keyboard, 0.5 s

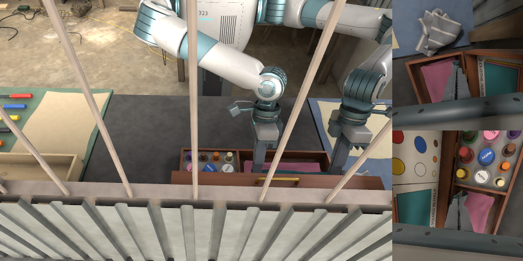R 169 664 405, -1 94 -34, 4 34 94, 3. L 386 665 397, -1 94 -34, -4 -34 -94, 2. Base. Camera 784, -1 77 64, 100 1 0

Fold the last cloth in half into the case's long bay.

R> d1 f25 w25 i1 x1 L> d1 f25 w25 i1 x2
